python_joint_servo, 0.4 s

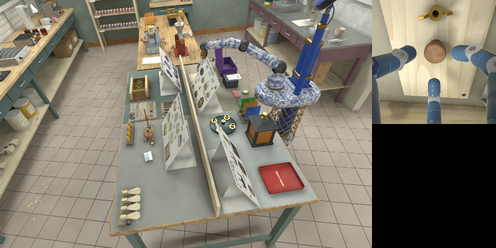R joints 28 57 5 45 -7 76 -84, 628 -292 64, 2 -6 -100, 50 87 -5, 50, tips 0 -33 147, 29 16 146, -29 17 147. Torso joints 492. Base. Camera 961 1433 1095, -6 -72 -70, -99 13 -6
arm.servo_j([0.487, 0.995, 0.083, 0.783, -0.123, 1.319, -1.467])
arm.gripper.move(0.050)
arm.move_thumb(0.000, -0.033, 0.147)
arm.move_index(0.029, 0.016, 0.146)
arm.move_middle(-0.029, 0.017, 0.147)
torso.move(0.492)
base.move(0.000, 0.000, 0.000)

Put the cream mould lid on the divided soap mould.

arm.servo_j([0.488, 1.016, 0.081, 0.848, -0.125, 1.234, -1.458])
arm.gripper.move(0.041)
arm.move_thumb(0.000, -0.028, 0.147)
arm.move_index(0.025, 0.014, 0.146)
arm.move_middle(-0.025, 0.014, 0.147)
